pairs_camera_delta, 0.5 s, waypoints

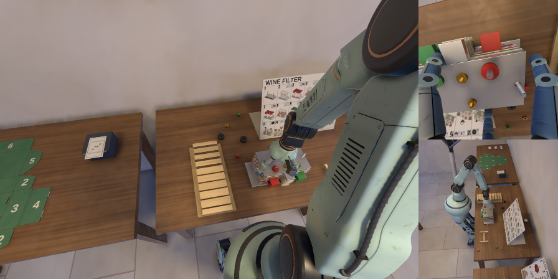R 269 99 710, 1 56 83, -86 -41 29, 142, tips 0 -86 145, 72 42 147, -71 41 146. Base. Head -10 56. Camera 754, 0 -56 -83

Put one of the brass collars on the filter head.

position x=+0 y=-42 z=-62 grip=-1 thumb thumb_x=+0 thumb_y=+3 thumb_z=+1 index index_x=+0 index_y=+0 index_z=+0 middle middle_x=-1 middle_y=+0 middle_z=+0 | base forward=+0 left=+0 turn_left=+0.0
